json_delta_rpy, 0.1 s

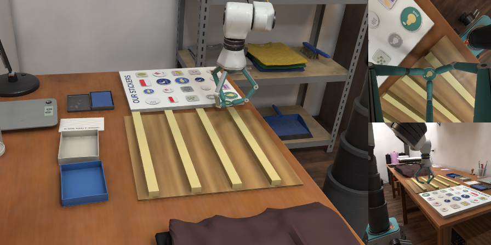R 359 -219 31, 0 0 -100, -23 97 0, 28, tips 0 -20 166, 19 10 167, -18 10 167. Base. Camera 820 834 636, -26 -83 -50, -96 27 6

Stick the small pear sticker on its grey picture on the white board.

{"arm": {"position": {"x": 0.8, "y": -22.4, "z": -1.4}, "rotation": {"roll": 0.1, "pitch": 0.0, "yaw": 0.3}, "grip": 0.08}}
